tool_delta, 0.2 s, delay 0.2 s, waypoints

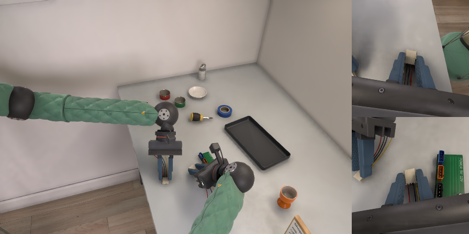R 72 789 591, -52 61 59, 75 0 66, 22. L -30 789 562, 0 73 -69, -100 0 0, 20. Camera 804, 0 68 74, 100 -1 0

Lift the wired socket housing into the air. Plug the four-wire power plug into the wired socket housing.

R508500494500499500478 L514500485501501499480
